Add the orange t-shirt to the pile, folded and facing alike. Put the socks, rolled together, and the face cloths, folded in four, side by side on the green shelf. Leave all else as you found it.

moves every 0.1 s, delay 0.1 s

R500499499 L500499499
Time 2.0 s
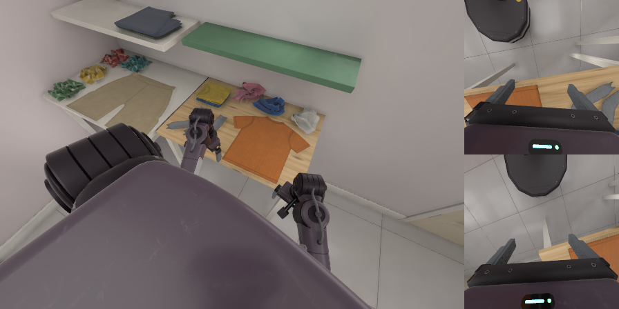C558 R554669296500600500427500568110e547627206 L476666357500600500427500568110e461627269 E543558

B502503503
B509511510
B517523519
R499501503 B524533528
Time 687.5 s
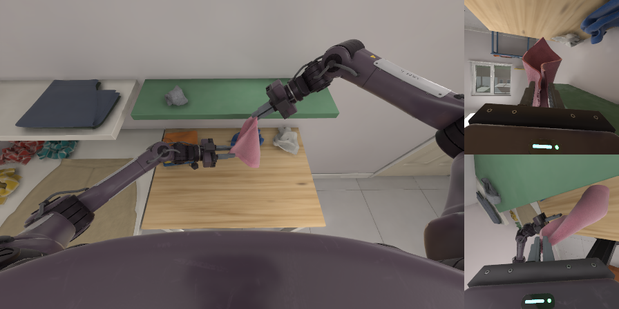C558 R520612357424564491564572473004e608558294 L504653348595525520479500598026e404606271 E500558

hold
hold
L498499498
L495497496
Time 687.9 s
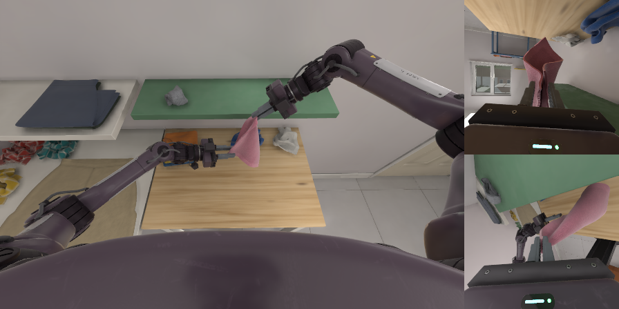C558 R520612357424564491564572473004e608558294 L504653348595525520479500598026e404606271 E500558

L494496495
L495498497
hold
hold
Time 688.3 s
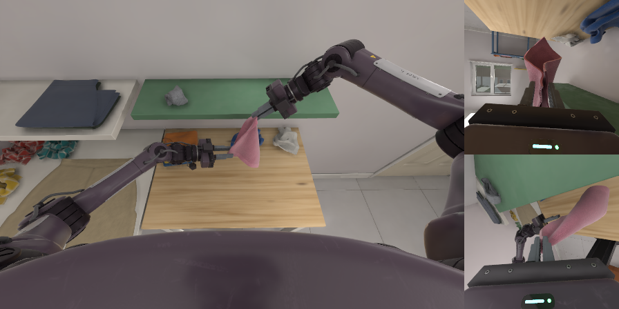C558 R520612357424564491564572473004e608558294 L502652348595525520479500598026e402605270 E500558

L501499499500500500486
hold
L500499498
hold
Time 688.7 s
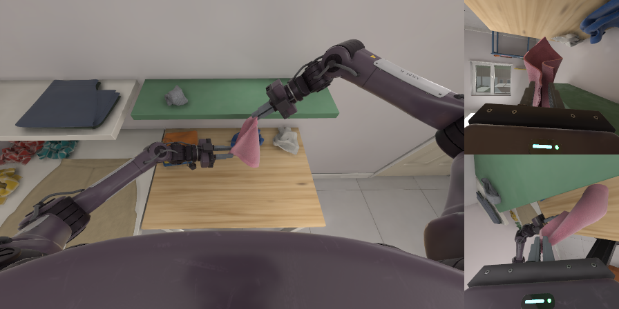C558 R520612357424564491564572473004e608558294 L502652348595525520479500598024e402605270 E500558

hold
L500499499500500500488
hold
hold
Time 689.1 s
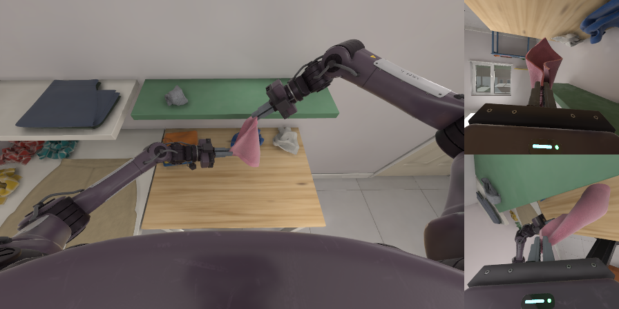C558 R520612357424564491564572473004e608558294 L502652348595525520479500598003e402605270 E500558

hold
hold
hold
hold
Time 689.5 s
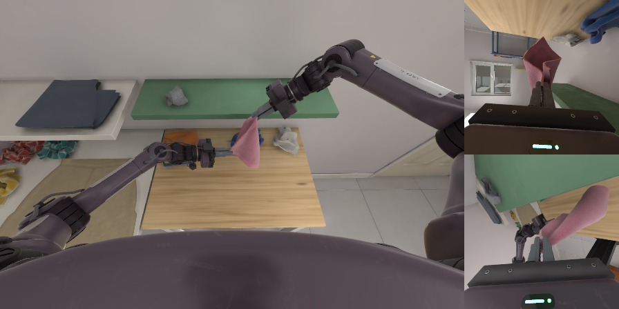C558 R520612357424564491564572473004e608558294 L502652348595525520479500598002e402605270 E500558

hold
hold
hold
hold
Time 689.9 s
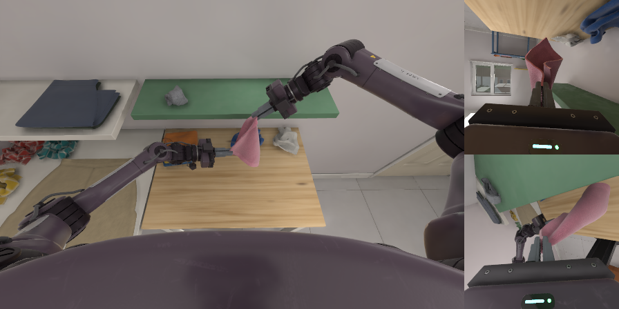C558 R520612357424564491564572473004e608558294 L502652348595525520479500598002e402605270 E500558

hold
hold
hold
hold
